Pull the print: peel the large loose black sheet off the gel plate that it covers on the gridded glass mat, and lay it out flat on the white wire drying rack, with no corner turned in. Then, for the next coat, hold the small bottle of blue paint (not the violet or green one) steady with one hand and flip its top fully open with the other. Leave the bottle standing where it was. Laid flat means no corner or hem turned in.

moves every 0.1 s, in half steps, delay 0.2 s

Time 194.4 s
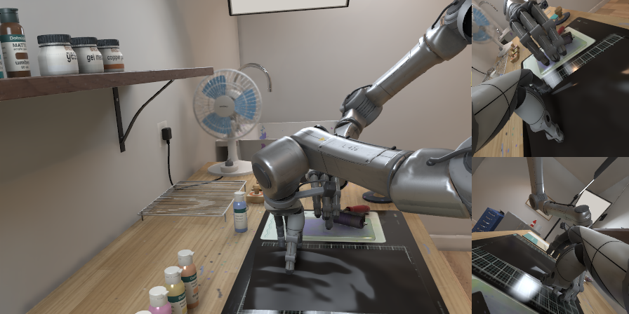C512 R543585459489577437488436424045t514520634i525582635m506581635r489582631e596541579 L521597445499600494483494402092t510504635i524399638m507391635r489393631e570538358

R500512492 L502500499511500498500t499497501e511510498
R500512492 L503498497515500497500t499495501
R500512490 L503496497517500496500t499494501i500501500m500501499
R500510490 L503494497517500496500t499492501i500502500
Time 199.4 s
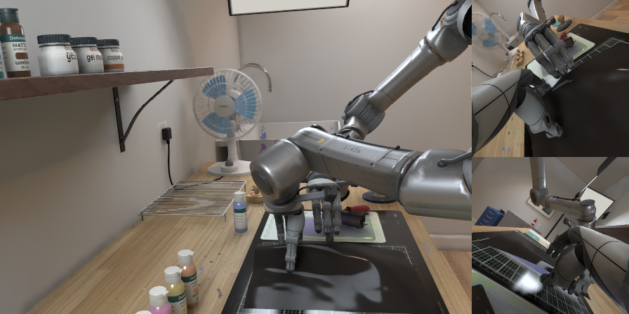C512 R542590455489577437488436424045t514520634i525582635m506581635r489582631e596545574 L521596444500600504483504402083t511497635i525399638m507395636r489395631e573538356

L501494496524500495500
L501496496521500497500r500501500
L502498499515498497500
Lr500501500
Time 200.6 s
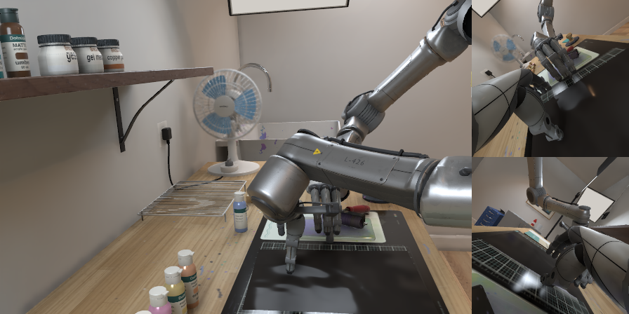C512 R542590455489577437488436424045t514520634i525582635m506581635r489582631e596545573 L521593444504597522483522404093t510502634i525393636m507393635r489392631e578539353

L510504511474500506500t500501500
L509508506478500505500t500496501
L507510506481500504500
L505512503487500503500t500497501
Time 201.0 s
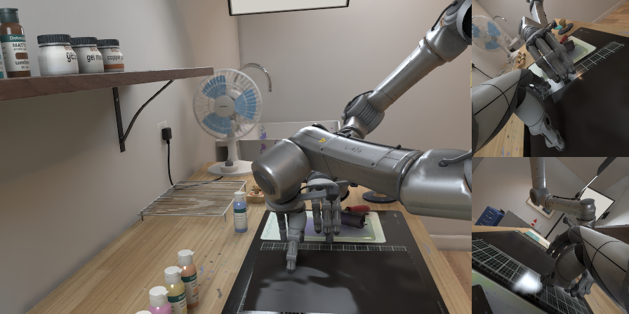C512 R542590455489577437488436424045t514520634i525582635m506581635r489582631e596545574 L522596446500600501483501401103t508513632i525388635m507387635r489387631e572538356

L503510503493500502500
L502506500
L502504499t501495501i500504501m499503501r500502500
L501504494i500503501m499502501r500506500
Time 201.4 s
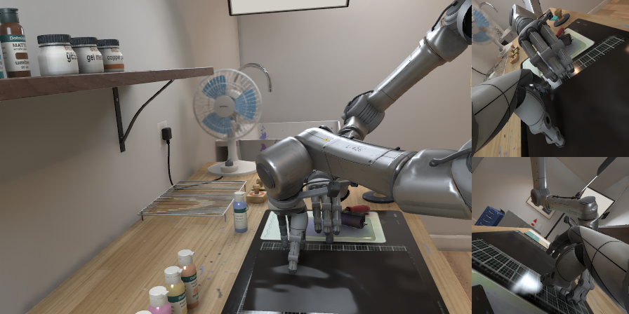C512 R542590455489577437488436424045t514520634i525582635m506581635r489582631e596545574 L523597446499600494483494402103t509511633i525388635m507388635r489387631e571538357

L502504492498500500500t500491502i500505501m500504501r500507500
L501504494t500486503i500506502m500506501r500505500
Lt500483503i500507502m500507501
Lt500485503m500506501r500501500
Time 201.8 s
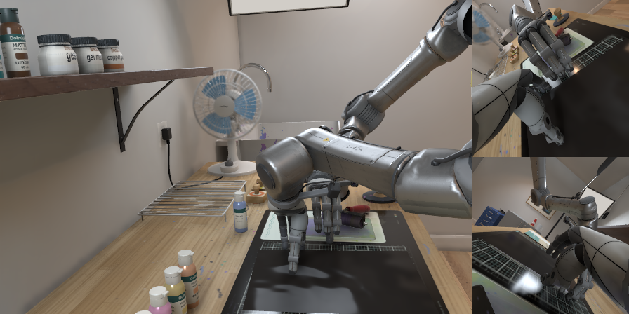C512 R542590455489577437488436424045t514520634i525582635m506581635r489582631e596545573 L523597445499600494483494402100t509507634i525394636m507388635r489394631e571538357

Lt500485502i499505500
L504504499502500499500t500488501i499503500
L504502499507500498500t500495500i500498499m500501500
L504498499513500497500t500494501i500499500r500502500
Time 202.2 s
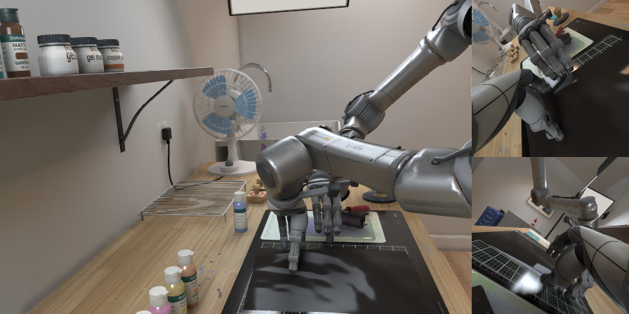C512 R542590455489577437488436424045t514520635i525582635m506581635r489582631e596545573 L522597445498600494483493402092t510503635i525397637m507392636r489395631e571538357

L504496499517500496500t500492501i500501500m500501500
L502496499517500496500t500492501
L502498499513500497500t500493501i500501500m500501500
L504500501509500498500t500495501i500499500r500501500
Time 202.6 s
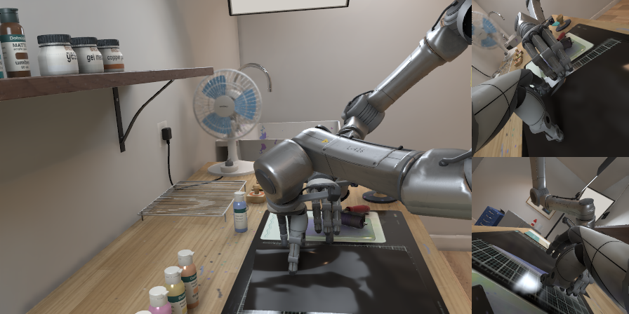C512 R542590455489577437488436424045t514520634i525582635m506581635r489582631e596545574 L522596444500600503483503402092t510503634i524397637m507393636r489396631e573537355

Lt500497500i500498499
L503502503t500497500m500499500
Lt500498500i500499499
Lr500502500
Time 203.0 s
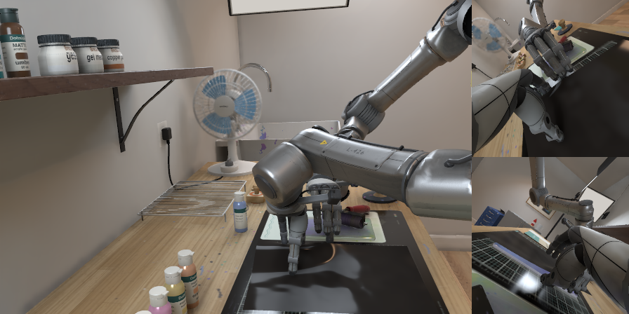C512 R542590455489577437488436424045t514520635i525582635m506581635r489582631e596545573 L522596444501600506483506402093t510504634i525395636m507394636r489396631e574537354

hold
hold
hold
R500504498 Lt500498500
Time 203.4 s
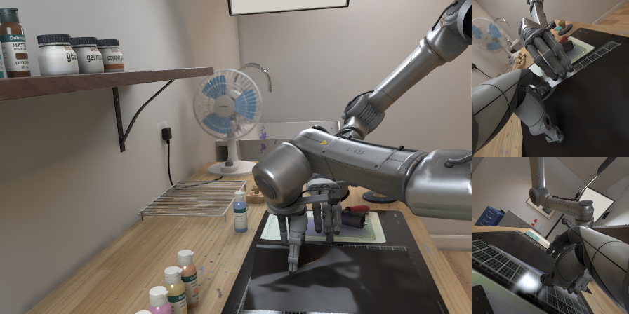C512 R542590455489577437488436424045t514520634i525582635m506581635r489582631e596545573 L522596444501600506483506402095t510505634i525394635m507393636r489397631e574538354

R501510494
R500512490
R499512485 Lr500502500
R500506484
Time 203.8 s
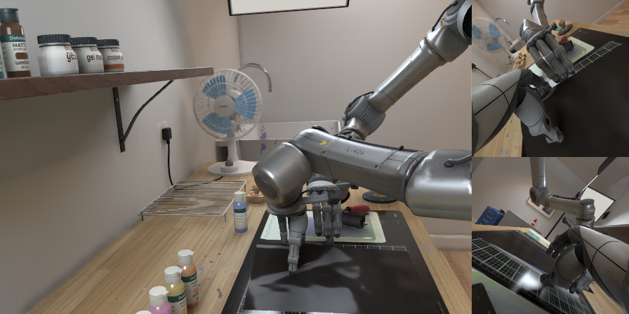C512 R542592454489577437488436424045t514520634i525582635m506581635r489582631e596546572 L522596444501600506483506402095t510505633i525394635m507393636r489397631e574538354

R500500484
R499494485 Lm500501500
R499490487
R499486487
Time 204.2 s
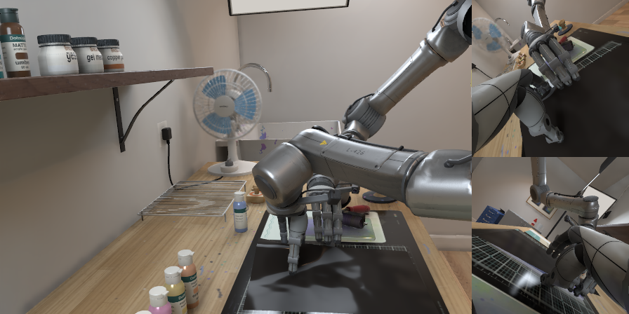C512 R542593450489577437488436424045t514520634i525582635m506581635r489582631e594547568 L522596444501600506483506402095t510505633i525394635m507393636r489398631e574538354

R501486488
R500490484
R499494477
R498496475
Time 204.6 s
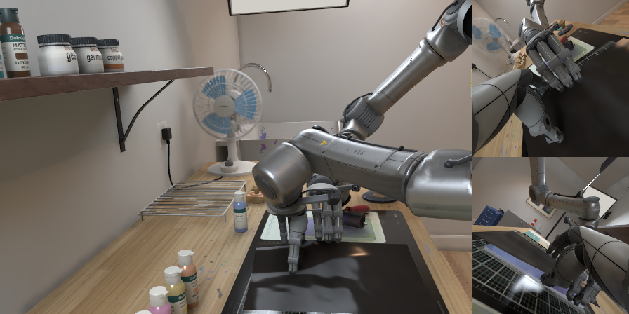C512 R541591447489577437488436424045t514520635i525582635m506581635r489582631e593546567 L522596444501600506483506402095t510505633i525394635m507394636r489398631e574538354

R497498477
R499498487
hold
hold
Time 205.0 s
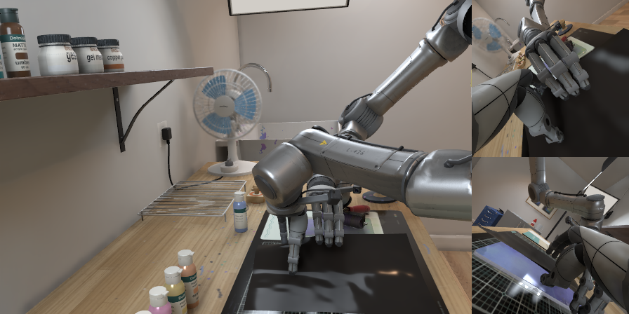C512 R540591442489577437488436424046t513520635i525582635m506581635r489582631e591547563 L522596444501600506483506402094t510505633i525394635m507394636r489398631e574538354

Rt501503499i500499500m500499500r500498500
Rt501506499i500496500m500496500r500495500 Lt500497501
Rt501505500r500495500
Ri500496500m500496500r500495500
Rt500503500i500496500m500496500r500495500
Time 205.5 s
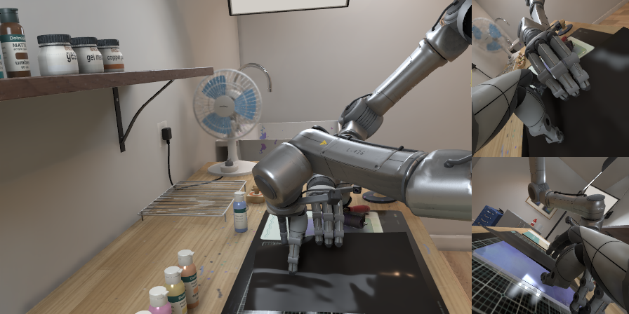C512 R540590442489577437488436424039t514524634i525579635m506579635r489579631e591547563 L522596444501600506483506402094t510505633i525394635m507394636r489398631e574538354

Rt501504500i500496500m500496500r500495500
Ri500496500m500496500r500495500
Rt501503500i500496500m500496500r500495500
Rt501504500i500496500m500496500r500495500
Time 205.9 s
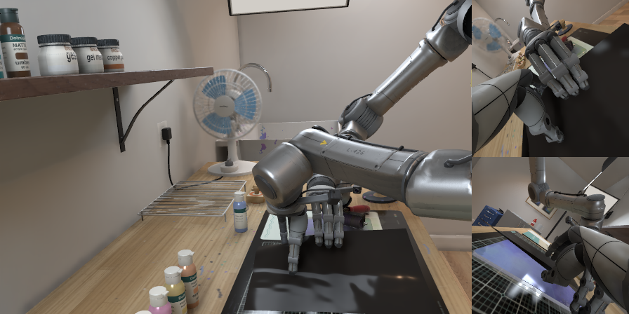C512 R540591442489577437488436424029t515528634i525574635m506573635r489572631e591547563 L522596444501600506483506402094t510505634i525394635m507394636r489398631e574538354

Ri500496500m500496500r500495500
Rt501504500i500496500m500496500r500495500
Rt501504500i500496500m500496500r500495500
Ri500496500m500496500r500495500
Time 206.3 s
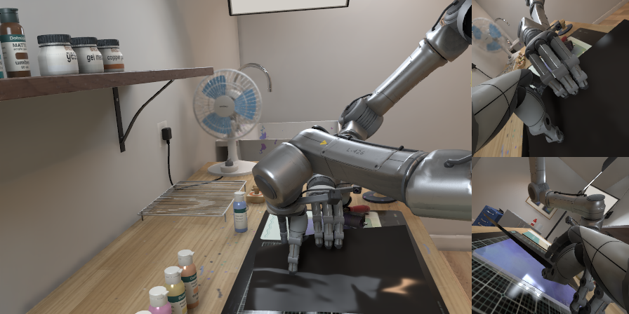C512 R540591442489577437488436424021t515532634i525569635m506569635r489566631e591547563 L522596444501600506483506402094t510505634i525394635m507394636r489398631e574538354

Rt501504500i500496500m500496500r500495500
Rt501504500i500495500m500496500r500495500
Ri500495500m500496500r500495500
Rt501504500i500495500m500496500r500495500
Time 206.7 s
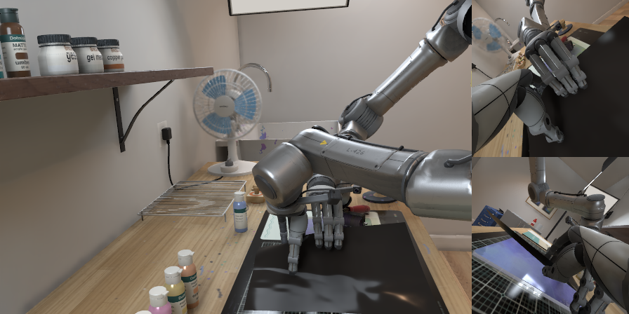C512 R540590442489577437488436424012t516536634i525564635m506564635r489560632e591547563 L522596444501600506483506402094t510505634i525394635m507394636r489398631e574538354

Rt501504500i500495500m500496500r500494500
Ri500495500m500496500
Rt501504500i500494500m500496500
Rt501504500i500494499m500495500
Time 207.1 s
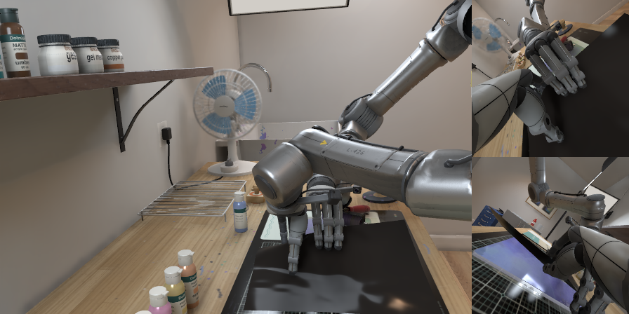C512 R540591442489577437488436424002t517541634i525558636m506559635r489553632e591547563 L522596444501600506483506402094t510505634i525394635m507394636r489398631e574538354

Rt501505500i500494498m500495500
Rt501503500m500494500
Rt501507498i498495499m500499499
Rt501509497i498494498m500499498
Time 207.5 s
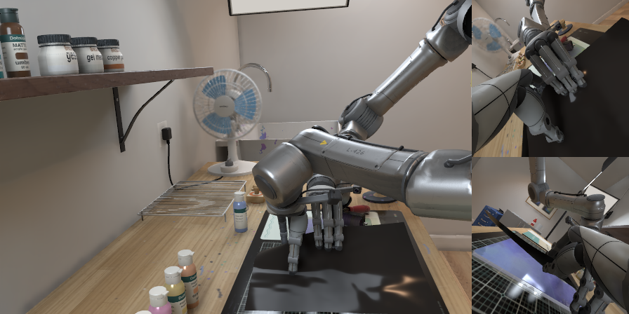C512 R540591442489577437488436424000t517540636i526555636m506554636r489552632e591547563 L522596444501600506483506402094t510505634i525394635m507394636r489398631e574538354

Lt500499500i500499500m500498500r500498501
L503500503t499503500i500495500m500496500r500493501
Rt501508498m500497499 L502496507t499505500i500497501m500494500r500489500
R502496500 L500488508t499505499i500496499
